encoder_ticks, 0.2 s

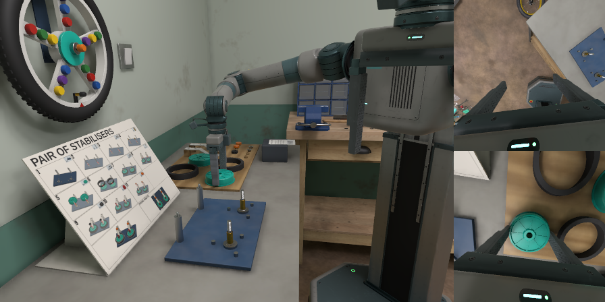R joints 62 68 -77 118 75 -84 94, 483 -392 27, 0 0 -100, -70 -72 0, 103. L joints 107 52 -89 107 104 -100 71, 563 299 304, 0 0 -100, 26 -97 0, 128. Torso joints 679. Base. Camera 978 519 442, -48 -83 -29, -86 51 -4
2757,2825,1174,3394,2903,1098,3117,103,3263,2638,1030,3264,3228,910,2858,128,679,0,0,2048

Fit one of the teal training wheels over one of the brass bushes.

2777,2830,1186,3405,2925,1073,3118,93,3263,2638,1031,3264,3228,910,2858,128,679,0,0,2048
